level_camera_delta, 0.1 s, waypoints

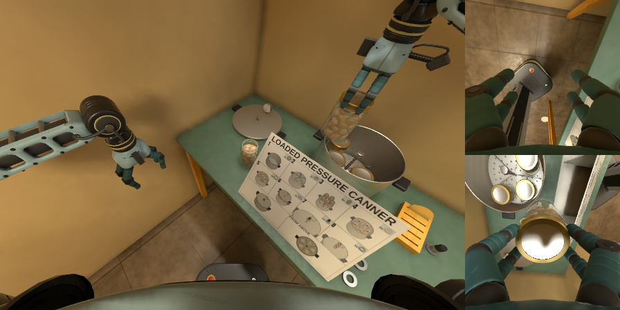R 318 258 374, -1 100 0, -64 0 -77, 60, tips 19 -37 130, 19 39 131, -19 38 131, -19 -38 131. L -268 454 275, 0 100 0, 65 0 76, 76, tips 18 47 131, 19 -46 131, -19 -46 131, -19 46 131. Base. Head 0 53. Camera 684, 0 80 60, 100 0 0

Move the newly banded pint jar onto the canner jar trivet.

R636537490500482499485t500524495i500462489m500463489r500537489 L500500500499500499501t500500500i500500500m500500500r500501500 B499500501 E495500
